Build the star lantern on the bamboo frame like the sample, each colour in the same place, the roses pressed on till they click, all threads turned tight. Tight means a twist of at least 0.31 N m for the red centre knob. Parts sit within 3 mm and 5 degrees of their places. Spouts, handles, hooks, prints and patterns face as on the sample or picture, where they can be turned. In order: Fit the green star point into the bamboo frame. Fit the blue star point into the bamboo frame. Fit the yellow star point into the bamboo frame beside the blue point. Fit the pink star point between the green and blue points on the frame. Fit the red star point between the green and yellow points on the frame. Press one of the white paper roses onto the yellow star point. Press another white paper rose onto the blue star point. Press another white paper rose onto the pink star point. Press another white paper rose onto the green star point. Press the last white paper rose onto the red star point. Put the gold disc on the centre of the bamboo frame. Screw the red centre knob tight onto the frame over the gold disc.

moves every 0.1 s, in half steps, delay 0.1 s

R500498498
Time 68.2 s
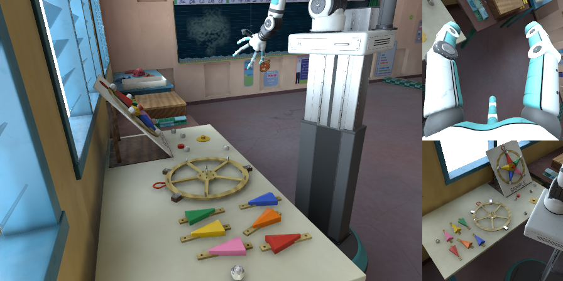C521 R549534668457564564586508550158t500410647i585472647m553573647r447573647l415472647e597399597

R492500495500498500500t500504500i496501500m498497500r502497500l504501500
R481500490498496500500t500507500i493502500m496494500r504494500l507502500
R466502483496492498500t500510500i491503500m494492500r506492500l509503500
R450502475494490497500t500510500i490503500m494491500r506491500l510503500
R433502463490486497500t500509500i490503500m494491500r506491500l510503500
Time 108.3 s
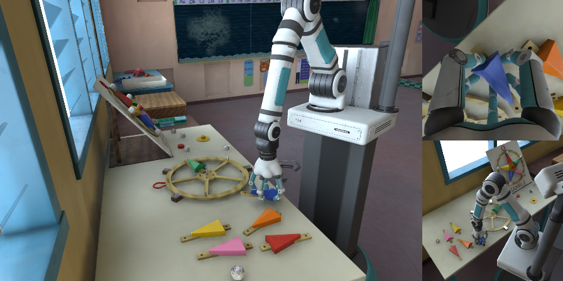C521 R545641472504600502405505470052t500465647i534489647m519528646r481528646l466489646e570483495

R500514502i498500500m501501500l502500500
R500508502
R500504502
hold
hold
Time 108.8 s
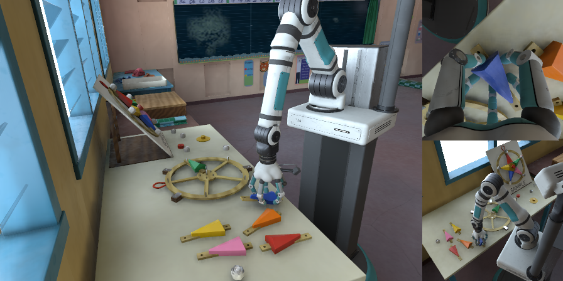C521 R545644472504600502405505470054t500465647i534490647m521528646r479528647l466489647e568486494

Rt500499500i500499499m501501500r499501500l501500500
Rt500495500i504498499m503504500r497504500l496498500
Rt500491500i508496499m505507500r495507500l492497500
Rt500490500i510496500m505507501r495507500l489496500
Rt500494500i507498501l493498500
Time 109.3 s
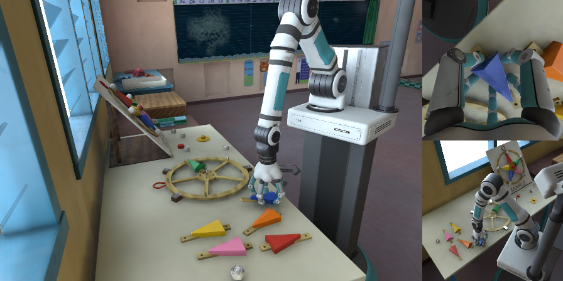C521 R545644472504600502405505470062t500461647i537488646m523532646r477532647l464488647e568486494

Rm502503500
hold
R502500502
hold
R500500502
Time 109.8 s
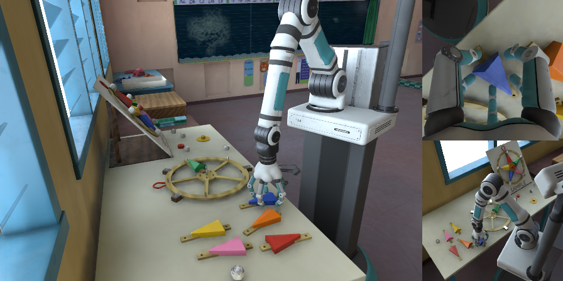C521 R545644472504600502405505470074t500455647i544486647m526537646r473536647l457486647e568486493

R500500502
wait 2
R502500504t500502500i498501500m500499500r501499500l502501500
R504500504500500498500t500505500i495502500m497496500r503496500l505502500
R504500504t500505500i495502500
Rt500505500i495502500r503496500l505502500
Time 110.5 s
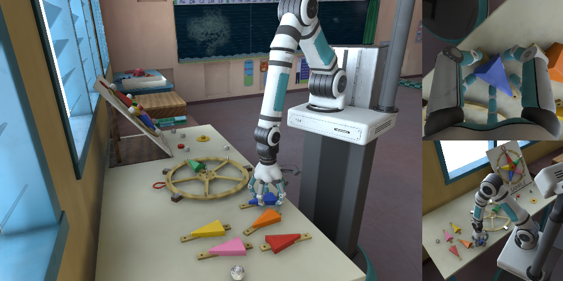C521 R545645472505600502405506470070t500458647i541487647m526535646r475535647l459487647e567486493

Rt500504500i496501500m497496500r503497500l504501500
Rt500501500m499499500
Rt500501499i498500499m499499499r502498499l502501499
hold
Rt500501500m499499500
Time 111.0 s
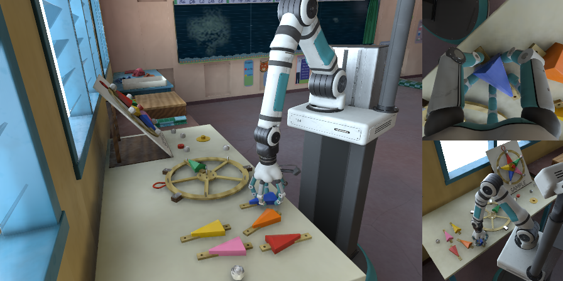C521 R546645473505600502405506470062t500462646i536488646m523532646r477531647l464489646e567486493

hold
hold
R502496502
R502490502
R500484502
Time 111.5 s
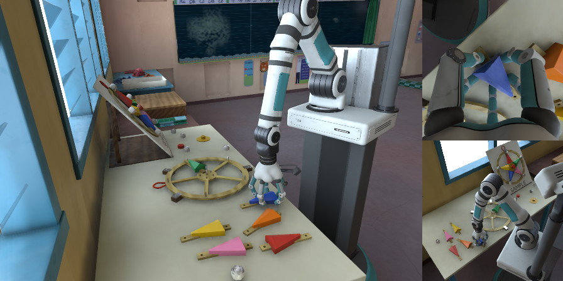C521 R546645473505600502405506470061t500462646i536488646m523531646r478531646l465489646e568486493

R500482502
R500482502
R502482502
hold
R500496502
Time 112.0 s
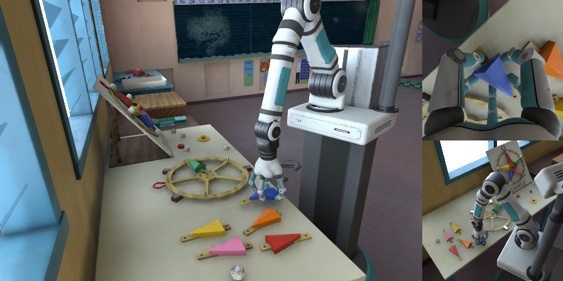C521 R546640473505600502405506470060t500462646i536488646m523531646r478531646l465489646e571483496

hold
hold
R502484502
R500470502
R496456504500492500500
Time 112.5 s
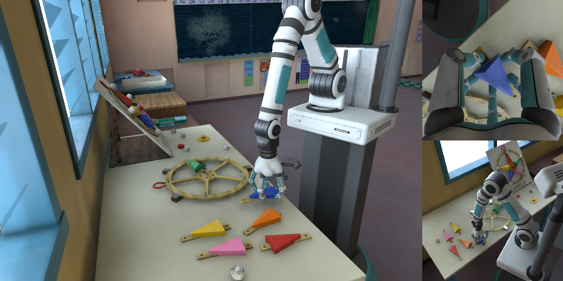C521 R546637472505600502405506470060t500462646i536488646m523531646r478531646l465489646e573481498

R489446507498480502500
R479442510495466506500
R468444515493454507500
R458452522493446511500
R451460527494440516500
